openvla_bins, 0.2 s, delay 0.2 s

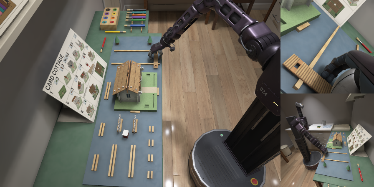R 96 -216 1224, 5 60 80, -100 -2 7, 29, tips 12 18 105, 20 60 105, 6 60 105, -8 34 55, -18 33 50. Base. Camera 877, -5 -60 -80

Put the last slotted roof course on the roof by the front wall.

128 128 128 128 128 128 27 128 130 128 128 126 128 128 126 128 128 128 128 128 128 128 128 128 128
